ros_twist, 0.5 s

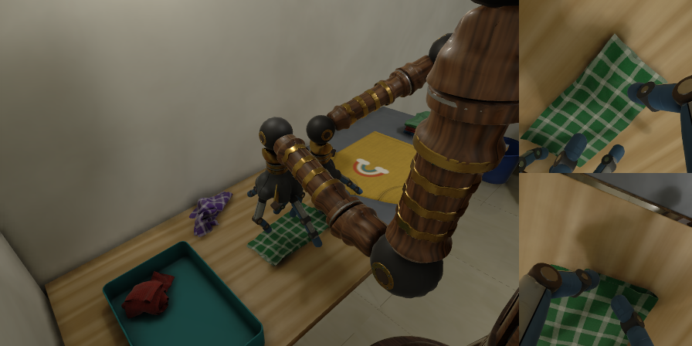R 546 -33 35, 0 -1 -100, -91 41 0, 26, tips 0 -23 179, 146 0 157, 0 23 179, -146 0 157. L 522 156 104, 0 0 -100, 1 100 0, 75, tips 0 47 179, 146 0 158, 0 -47 179, -144 0 160. Base. Camera -43 625 778, 67 -48 -57, -63 -78 -8

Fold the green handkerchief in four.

right_twist: {linear: {x: -0.002, y: 0.004, z: -0.033}, angular: {x: 0.00, y: 0.01, z: 0.02}}
right_gripper: {position: 0.026}
right_thumb: {thumb_x: 0.000, thumb_y: 0.000, thumb_z: 0.000}
right_index: {index_x: 0.000, index_y: 0.000, index_z: 0.000}
right_middle: {middle_x: 0.000, middle_y: 0.000, middle_z: 0.000}
right_ring: {ring_x: 0.000, ring_y: 0.000, ring_z: 0.000}
left_twist: {linear: {x: 0.000, y: 0.001, z: 0.001}, angular: {x: 0.00, y: 0.00, z: 0.00}}
left_gripper: {position: 0.075}
left_thumb: {thumb_x: 0.000, thumb_y: 0.000, thumb_z: 0.000}
left_index: {index_x: 0.000, index_y: 0.000, index_z: 0.000}
left_middle: {middle_x: 0.000, middle_y: 0.000, middle_z: 0.000}
left_ring: {ring_x: 0.000, ring_y: 0.000, ring_z: 0.000}
cmd_vel: {linear: {x: 0.000, y: 0.000}, angular: {z: 0.000}}
